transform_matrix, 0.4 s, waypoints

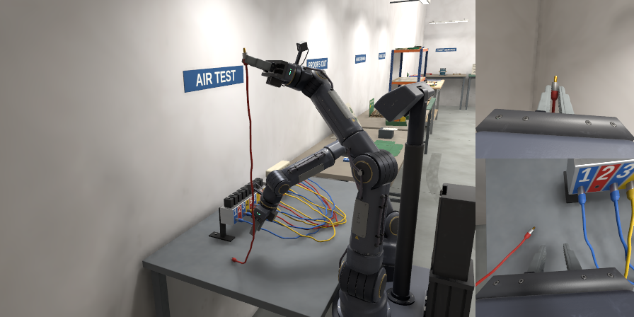R 478 73 110, 43 0 -90, -1 -100 0, 33. L 386 260 730, 61 72 34, 76 -65 0, 13. Base. Camera -114 1181 746, 49 -83 -27, -86 -50 -4
right matrix: 0.905 -0.006 0.426 0.478 -0.006 -1.000 -0.003 0.073 0.426 0.000 -0.905 0.110; gripper: 0.033
left matrix: -0.220 0.763 0.608 0.386 -0.261 -0.647 0.717 0.260 0.940 -0.001 0.341 0.730; gripper: 0.013
base: 0.000 0.000 0.000

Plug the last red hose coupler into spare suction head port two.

right matrix: 0.956 -0.203 0.210 0.533 -0.198 -0.979 -0.043 0.153 0.214 0.000 -0.977 0.054
left matrix: 0.073 0.621 0.781 0.430 -0.100 -0.774 0.625 0.259 0.992 -0.123 0.006 0.609; gripper: 0.000
